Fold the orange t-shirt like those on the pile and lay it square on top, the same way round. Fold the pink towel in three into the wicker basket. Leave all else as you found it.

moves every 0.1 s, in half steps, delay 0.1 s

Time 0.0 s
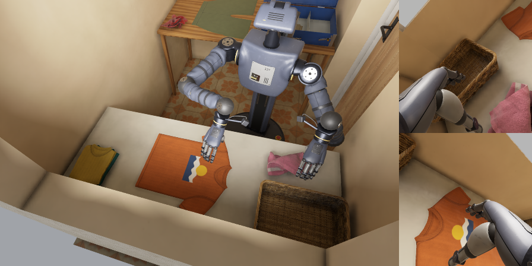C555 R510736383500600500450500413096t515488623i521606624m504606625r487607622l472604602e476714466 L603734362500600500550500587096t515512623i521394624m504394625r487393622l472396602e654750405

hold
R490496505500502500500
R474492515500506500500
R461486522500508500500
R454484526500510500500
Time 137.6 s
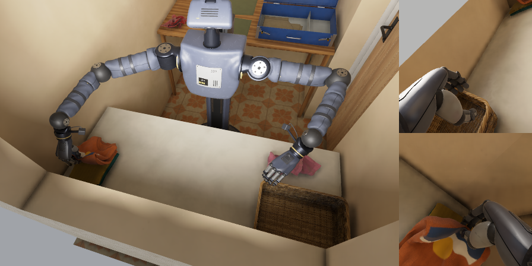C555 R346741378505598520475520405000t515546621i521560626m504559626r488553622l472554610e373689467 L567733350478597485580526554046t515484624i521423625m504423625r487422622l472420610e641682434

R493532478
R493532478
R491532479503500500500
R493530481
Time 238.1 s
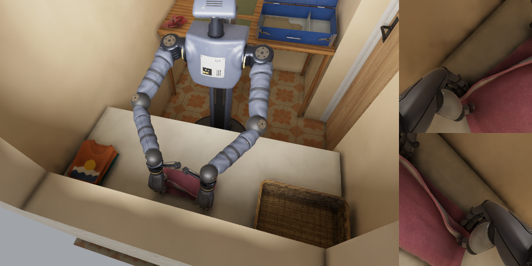C555 R446771358506593537484538409024t515528624i521567625m504566625r487566622l472568609e420711439 L495771339513594532535466587024t515473625i521434625m504434625r487434622l473432609e555715401

L498500499
hold
hold
hold
R500490500497500500500m499502500r500501500l500501500 L498500493496500502500r500499500l500499500
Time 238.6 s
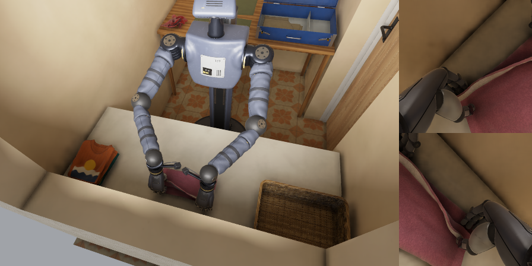C555 R446771358506593537484538409026t515526624i521568625m504567625r487567622l472570609e421711438 L495771339513594532535466587027t515474624i521433625m504432625r487433622l473430609e555715401

R500480500492500501500t500498500i500502500m499503500r500502500l500502500 L496498483492500503500t500501500i500498500m500499500r500498500l500498500
R498474499489500501500m500502500e475488510 L495498478489500504500
R497472497489500501500t500497500i500502500m500502500r500503500l500503500 L494494476486500504500t500503500i500497500m500497500r500497500l500498500
R497470497487500502500l500502500 L496492480486500504500t500502500
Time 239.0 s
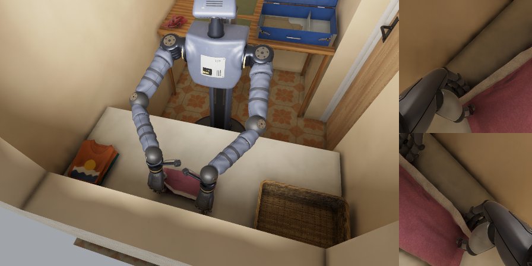C555 R446768358506594533484533407029t515525624i521569625m504569625r487569622l472571609e418710440 L494771335511596527535471589028t515475624i521431625m504432625r487431622l473429609e555715401

R497472497486500504500t500497500i500503500m500503500r500503500l500503500 L499492486486500507500t500503500i500497500m500496500r500497500l500497500
R497472495485500503500 L501484490486500507500m500498500
R495474493486500501500t500497500i500503500m500503500r500503500l500503500 L502476494488500505500t500504500i500497500m500497500r500497500l500496500
R494478492486500501500i500502500m500502500 L501468496488500505500e529496496
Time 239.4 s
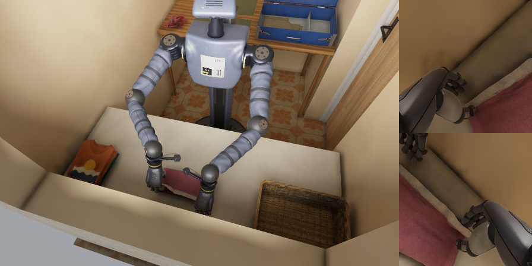C555 R445762356503597522484523404035t515522624i521572625m504572625r487572622l472574609e413708442 L493769332507598517536482591035t515477624i521428625m504428625r487428622l472426609e558716401

R492480491487500502500t500497500i500503500m500503500r500503500l500503500 L504466495489500504500t500503500i500497500m500497500r500497500l500497500e528492495
R494484492487500502500i500502500 L504466498489500504500
R495488493490500502500 L503470500492500503500i500499500
R497494497494500500500 L503482500
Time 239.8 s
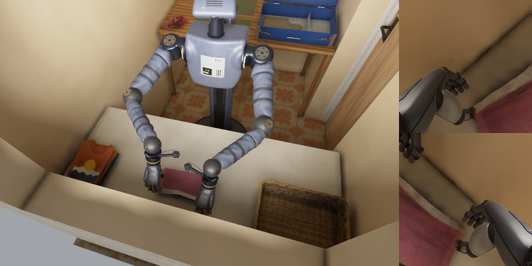C555 R444757354502599513483513402040t515519624i521575626m504575625r487575622l472577609e410708444 L493762330503600508537491592041t514481624i521425625m504425625r487425622l472423609e564715400

hold
hold
R503508497500498500500 L498504506501504498500t501501500
R507514495503494500500t501499500i500501500m500501500r500501500l500501500 L497508513501506498500i500499500m500499500r500499500l500499500
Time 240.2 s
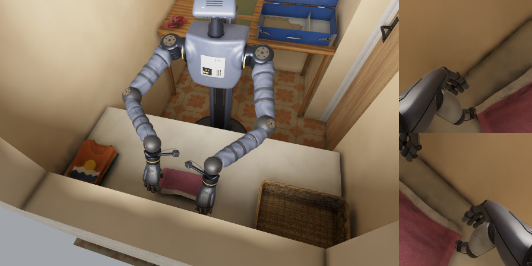C555 R443757353502599510483510402041t514519624i521575626m504575625r487576622l472578609e409708445 L494759330503600507537493593041t514481624i521425625m504425625r487424622l472422609e565715400

R508518494503490500500 L494512519503508500500
R508520491500490500500t500498500i500501500m500501500r500501500l500502500 L493514520504510498500t500502500m500499500r500498500l500498500
R511522491500490500500i500501500l500501500 L493516520504512498500i500499500l500499500
R511522491500490500500i500501500m500501500r500501500l500501500 L492516519504512498500m500499500l500499500
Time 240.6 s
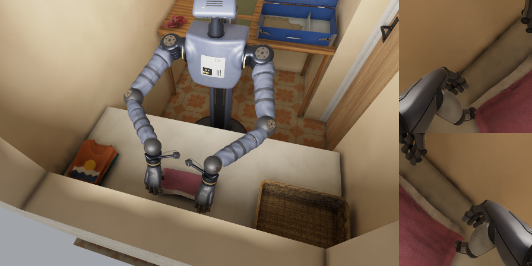C555 R445760352501599511489511401043t515518624i521576626m504576626r487577622l472579609e412709444 L493762334504600508542491590043t515482624i521424625m504424625r487423622l472421609e565716400

R509520492503490500500t500499500 L494514516504510498500
R506516492503492500500 L495510515503508500500
R503508497500496500500 L497504510
hold
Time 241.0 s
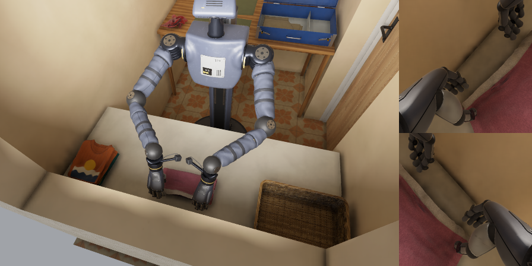C555 R447765350500599513496513401045t515517624i521577626m504577626r487577622l472579609e415711442 L491765337506599511549488586045t515483624i521423625m504423625r487422622l472421609e566718401

R500498500
L500500500
R500500500 L500502500
R500508500 L500508500
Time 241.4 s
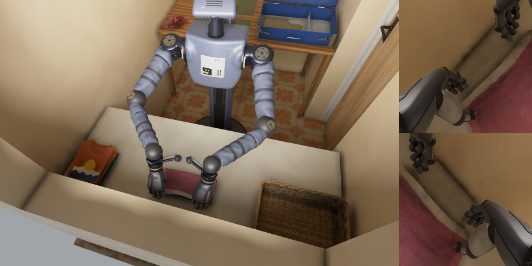C555 R447765350500599512497512401045t515517624i521577626m504577626r487577622l472579609e415711442 L491765338506599511549488586045t515483624i521423625m504423625r487422622l472421609e566718401

R500516500 L500516500
R500522500 L500522500
R500526500 L500526500
R502528501 L500526500
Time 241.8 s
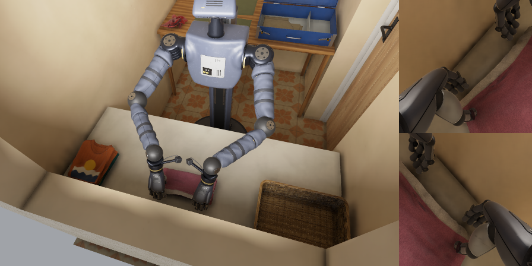C555 R447769350500599512497512401045t515517624i521577626m504577626r487577622l472579609e415712442 L491769338506599511549488586045t515483624i521423625m504423625r487422622l472421609e565719402

R502526501 L502526501
R499522502 L502524501
R499518502 L500520500
R500512500 L500510500
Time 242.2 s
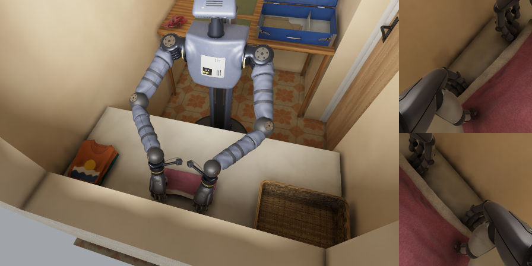C555 R447774350500599512497512401045t515517624i521577626m504577626r487577622l472579609e417715442 L491774338506599511549488586045t515483624i521423625m504423625r487422622l472421609e565721403

hold
Ri500501500 L500506500
hold
Rt500501500i500499500m500499500r500497500l500497500 Lr500503500l500503500
R500506503t500506500i500497500m500498500r500494500l500494500 Lt501495500i500502500m500501500r500506500l500506500
Rt501511498i500494499m500497499 L502506501501500498500t501489499i500505500m500503500
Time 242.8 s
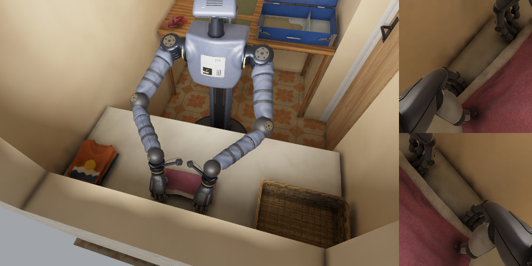C555 R447774350500599512497512401045t515517624i521576625m504577625r487576622l472578609e417715442 L491774338506599510549488586045t515483624i521424625m504423625r487424622l472422609e564722403

R499508504t502518497i500491499m500495499r500496500l500496500 L503506503t502482497i500508499m500505499
Rt502518497i500491499m500495499r500497500l500497500 Lt501482497i500508499m500505499r500502500l500502500
R499506502t502517496i500492499m500494499r500497500l500497500 L502506501t502482496i500509499m500506499r500503500l500503500
Rt501516496i500492498m500494499r500496500l500496500 L502506501t501485496i500508498m500506499r500505500l500504500
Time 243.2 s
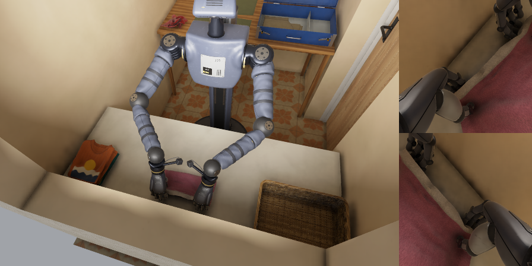C555 R447774351500599512497512401024t516530623i521567624m504571624r487570622l472572609e417715443 L492774339506599511549487586024t516469622i521432624m504428624r487429622l472427609e564722403

R499506502i500493498m500494499r500495500l500495500 Lt501488497i500507499m500506500r500505500l500505500
Ri500494499r500495500l500495500e496494499 L503504500i500506499m500505500r500505500l500505500
R499506502t501509498i500494499m500496500r500496500l500496500 L503504500t501492498i500506499m500504499r500504500l500504500
R499506502503500500500r500497500l500497500 L503506500t500492498i499506499m500505499r500504500l500504500
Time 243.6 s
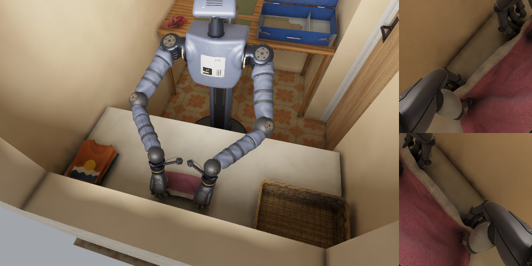C555 R447774351500599512497512401011t516537621i521563624m504565623r487565622l472567609e416715443 L492774339506599511549488586010t516461621i521437624m504434624r487435622l472433610e565722403

R499508504t501510497i499493498m501497500r500497500l500497500 L502506501501500498500t500491497i499507498r500504500l501503500
Rt501510497i499492498m501497500r500497500l500497500 L503506503m500505499l501503500
Ri499491498m500497500r500497500 L503506503t500491497i500508498r500502500
R497508503t501510497l500498500 Ll500502500
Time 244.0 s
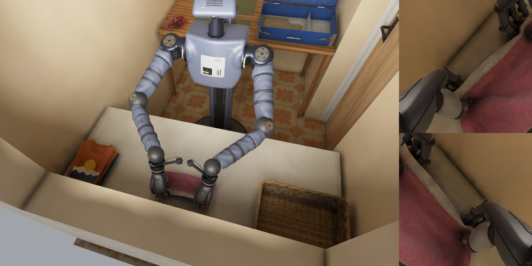C555 R447774352501599513497513401008t516540621i521563624m504562624r487561622l472563609e416714443 L492774340507599511549487586008t517460621i520438624m504436624r487439622l473437610e565722403

R499508504i500490498m500497499r500498500 L503508503t500491497m501504499r500501500
R499508504t501511496m500496499l500498500 L505508504t500490497i500509498m501505499r500502500
R498508506i500489497r500498500 Ll500501500
Rt501511496m500495499l500498500 L505508504l500501500
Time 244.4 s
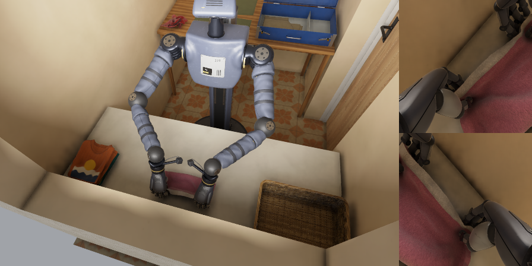C555 R447774352501599513497513401006t516540621i521562625m504561624r487559622l472561609e415714443 L492774340506599511549487586007t517459621i521438625m504437625r487440622l473438610e566722403

R498510506r500498500 Lt500489496i499510497m500506498r500502500l500502500
R499510507 L505508504
Rt501512496i499489497l500499500 L505508504
R498510506 L505510504504500498500i500511497
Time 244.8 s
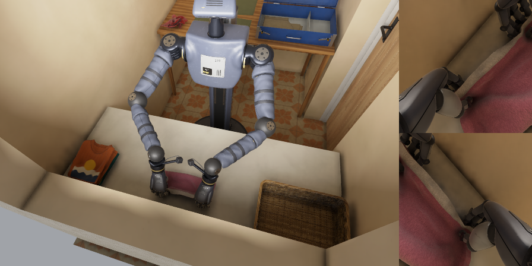C555 R447774353501599513497513401006t516540621i521562625m504561625r487557622l472559609e415715444 L492774340506599511549488586006t517459622i521438625m504438625r487442622l472440610e567722403

Ri499488497 L505510504
Rt501512495m500495498r500498500l500499500 L503508503501500498500l500501500
Ri500487496 Lt500488496
R496510505504500501500t501513495m501494498 Lt500488495m500506498r501501499
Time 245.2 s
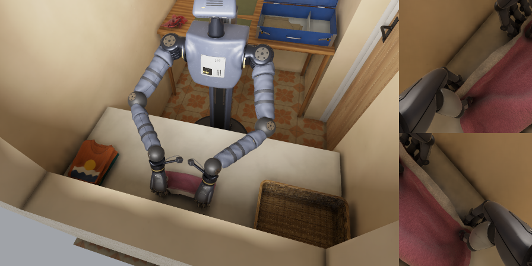C555 R447774353501599512497512401006t516541622i520562625m504561625r487556622l472558609e414715444 L493774341506599512549487586006t517459622i521438625m504438625r487442622l472441610e567722403

hold
Rl500499500 Li499511497
Lr500501500
L503508503
R498500506500500500500 L505498504500500500500t500487495i499512496m501506498l500501500
R499488507497500500500 L506486505r500501500
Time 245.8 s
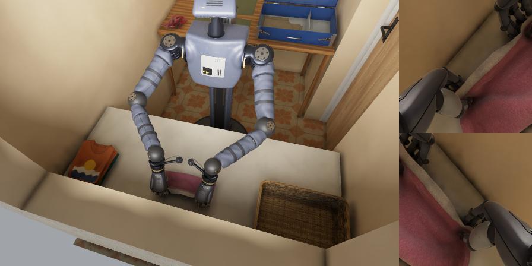C555 R447774353501599513497513401005t516541622i521562625m505560625r487556622l472557609e415714444 L492774341506599511550487586006t517459622i521438625m503438625r488443622l472441609e567722403

R499474507 L506474505497498500500e518488494
R499462507496500502500 L503462505495498503500r500501500
R499456507494500500500 L503458505495500503500m500506498
R499458507494500500500 L505458504496500502500
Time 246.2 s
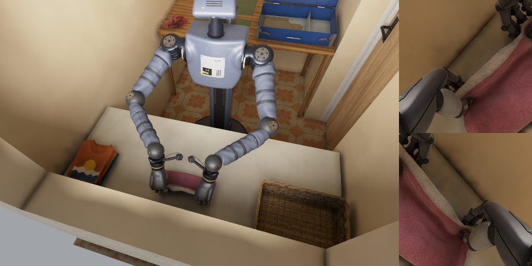C555 R447769354500599511497511401005t516541622i521561625m505560625r487555622l472557609e412713445 L493769342505599510549489586006t517459622i520438625m504439625r488443622l472442609e570721402

R499464504494500500500 L503464503496500502500
R497472503 L503472503496500502500r500501500
R499484502 L503484503
Ri499487496
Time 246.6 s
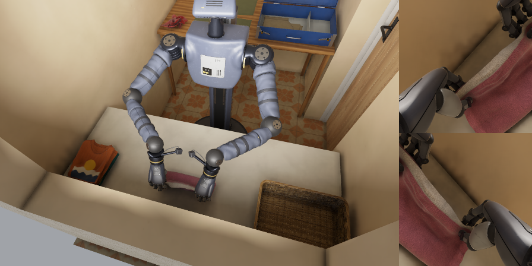C555 R448761355500600507497507400005t516541622i521561625m505560625r487555622l472557609e409711447 L493761343503600506550493587006t517459622i520438625m504439625r488444622l472442609e573719402

L501498498
Rr500499500
R499498502t501514495m500494498 L503498500
R500488506497502500500l500499500 L503488503
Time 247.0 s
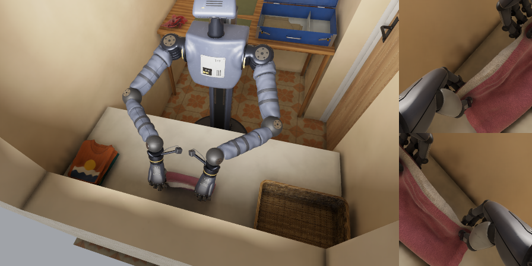C555 R448761355500600507497507400005t516541622i521561626m505560625r487555622l472557609e408710446 L493761343503600506549493587006t517459622i520438625m504439625r488444622l472442609e573719402

R501476508 L503476508499500502500
R500466513497500500500t501515494i499486495r500499500 L505464512496500502500
R503460515497500500500 L507460514496500502500
R503454518496500499500 L507454516496500502500
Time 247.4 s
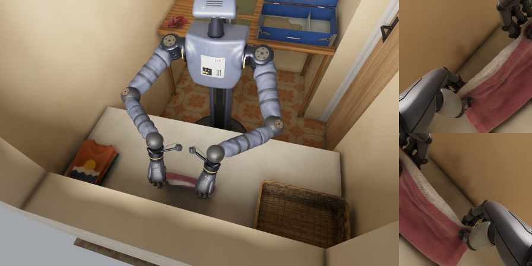C555 R448756357500600505497505400004t516541622i521561626m504560625r487554622l472556609e407709448 L494756344503600505550494587006t517459622i520438625m504439625r488444622l472442609e575718402

R504452520494500500500e478476510 L507452519496500502500
R505450522496500502500e481478510 L509448521496500502500
R505448525496500502500e482482511 L509448523496500502500
R505446525494500500500e481482513 L508446525495500503500
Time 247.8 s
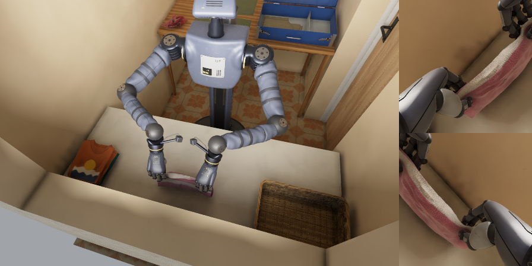C555 R449746361500600502497502400004t516541622i521561626m504560625r487554622l472556609e403705450 L495746348501600502550498587005t517459622i520438625m504439625r488444622l472442609e579716401

R506448526493500499500e480482514 L509446526493500505500
R506448526493500499500 L509446526493500505500
R507448529492500501500 L511448528492500503500t500487495
R507450529492500501500 L508452528492500503500
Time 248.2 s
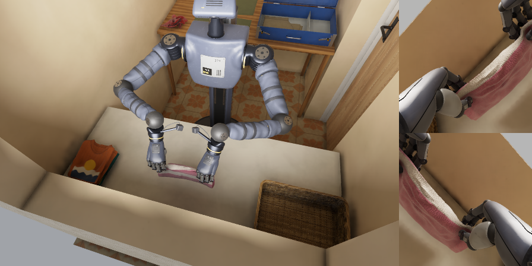C555 R451735366500600496497496400004t516541622i522561626m504560625r487554622l472556609e399702452 L496735353498600497550504587005t517459622i520438625m504439625r488444622l472442609e583713401

R505454528492500501500 L509454526493500505500l500501500
R505458525492500501500 L508456525495498503500i500513496
R506462524493500499500m500493497 L509462523495500503500e513482498
R505468522494500500500 L507468522495500503500t500487495
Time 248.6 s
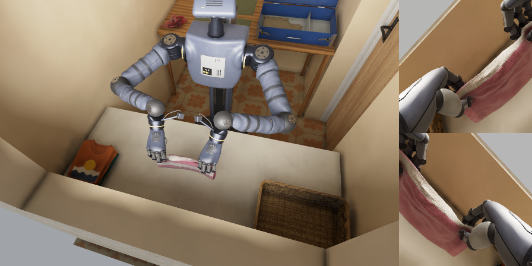C555 R452725372499599490497490401004t516541622i522561626m504560625r487554622l472556609e396699455 L498725359495599491549510586005t517459622i521438626m504439625r488444622l472443609e586711401

R504474520496500499500l500499500 L506474518496500502500
R502484510497500500500 L505484510r500501500
R500494503
L500500500500500500500
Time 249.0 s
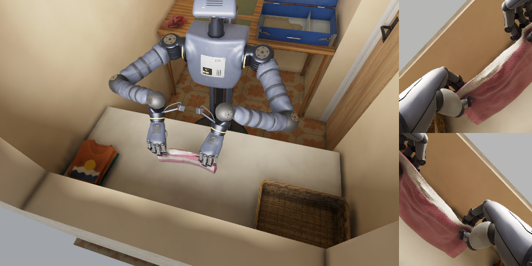C555 R453719375500599486497486401004t516541622i522561626m504559625r487554622l472555609e394697456 L499719363493599488549514586005t517458622i521438626m504439626r488444622l472443609e588708400

hold
hold
hold
hold
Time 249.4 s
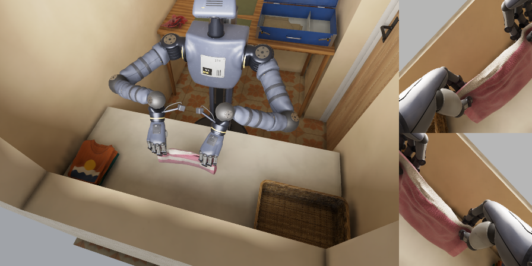C555 R453719375499599486497486401004t516541622i521561626m504559625r487554622l472555609e394697456 L499719363493599488549514586005t517459622i521438626m504439626r488445622l472443609e588708400

hold
hold
hold
hold
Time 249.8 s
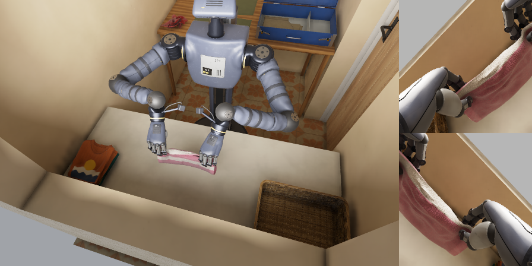C555 R453719375499599486497486401004t516541622i521561626m504559625r487554622l472555609e394697456 L499719363493599488549514586005t517459622i521438626m504439626r488445622l472443609e588708400

hold
B500500504
B500500511
B500500521
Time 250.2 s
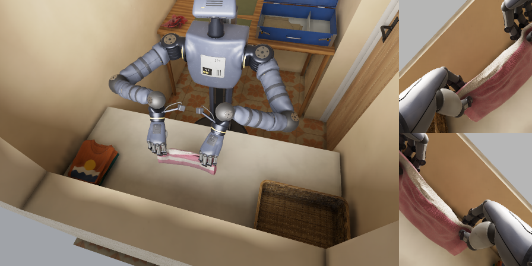C555 R454719375499599486497486401004t516541622i521561626m504559625r487554622l472555609e394697456 L499719363493599488549514586005t517459622i521438626m504439626r488445622l472443609e588708401

L504500498 B500500531
R503500500 L506500500 B500500540
B500500548
R503500500 B500500555
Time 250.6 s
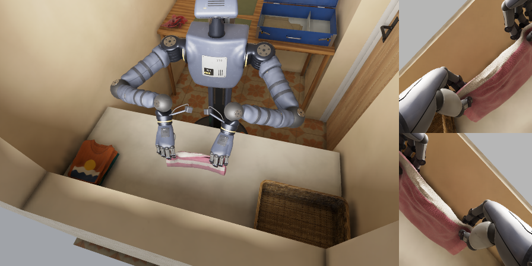C555 R465719370501599486506486401004t516541622i521561626m504559625r487554622l472555609e399697446 L512719362494599488542514590005t517459622i521438626m504439626r488445622l472443609e597708407

L503498500m501507497 B500500561
B500500567
B500500573
R502498501500498500500 Lm500507497 B500500577
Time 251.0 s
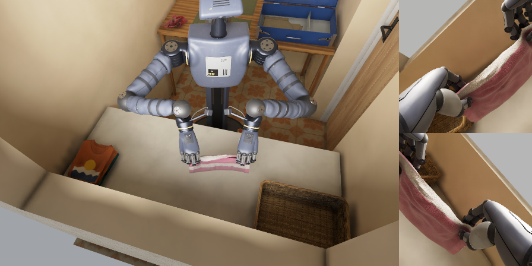C555 R491720363503599486523486404004t517541622i521561626m504559625r487554622l472555609e413697425 L539719363497599487525514596005t517459622i521438626m504439626r488445622l472443609e614708423

L503500503 B500500579
B500500581
Lt501486494 B500500582
B500500581
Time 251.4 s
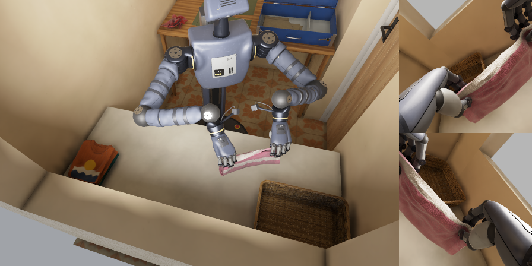C555 R527720361506599488546486412003t518541622i521561626m504558625r487554622l472555609e436697403 L573720372500599486501514599005t516459622i521438626m504439626r488445622l472443609e632708449

Rm500495498 B500500579
Li499513496 B500500577
B500500573
Rr500499500 Ll500501500 B500500568
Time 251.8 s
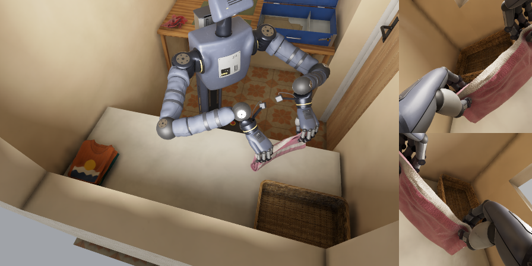C555 R562720367509599490566486426003t518541622i521561626m504558625r487554622l472555609e463697387 L604720390503599487478514597005t515459622i521439626m504439626r488445622l472443609e643708478

Lr500501500 B500500562
L498498499m500508497 B500500556
Lt503485494 B500500548
R497500497 B500500540
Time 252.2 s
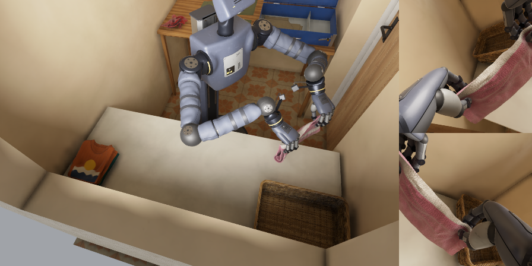C555 R588719379511599491579486440003t519541622i521561626m504557625r487553622l472555609e487697379 L625719409505599487460514590005t514459622i521439626m504439626r487445622l472444609e646708502

L498500499 B500500531
Lr500501499 B500500522
L498500499i499513496 B500500512
R496500499500502500500 L497500497 B501500502
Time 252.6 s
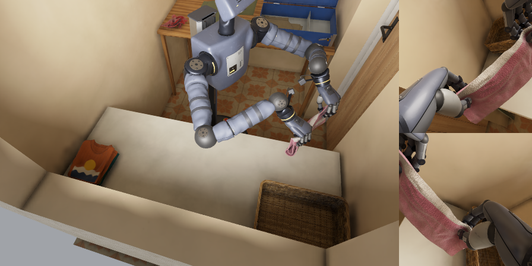C555 R600720386512599493584486448003t519541622i521561626m504557625r487553622l472555609e500697376 L634719420507599488451514586005t514460622i521440626m504439626r487445622l472444609e646708515

Lt503484494 B503500491
Lr500501500l500501500 B507500479
R498500496 B512500467
L498500496m501509497 B517499456
